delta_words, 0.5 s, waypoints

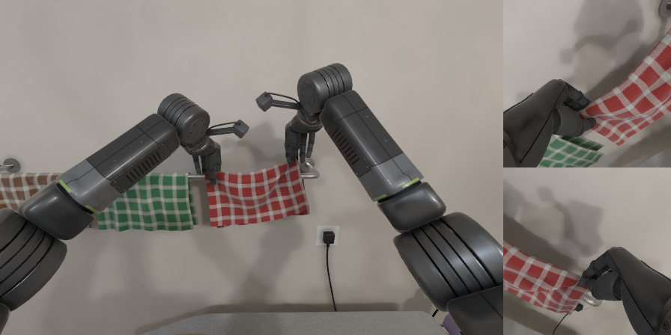R 105 127 561, -1 97 25, -4 -25 97, 0, tips 12 56 119, 21 49 123, 3 61 126, -12 48 119, -28 54 110. L -100 178 565, 1 97 25, -5 25 -97, 8, tips 15 -39 125, 22 -62 127, 4 -60 127, -13 -63 121, -28 -61 109. Base. Head 0 14. Camera 1533, 0 25 97, 100 0 0

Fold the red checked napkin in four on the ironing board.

R near 1t507524484i498486493m502488494r500500500l500500500 L right 1 up 7 near 3 tipaway 0 close 8t501489497i499510497m500505498r500500500l500501500 B500500500
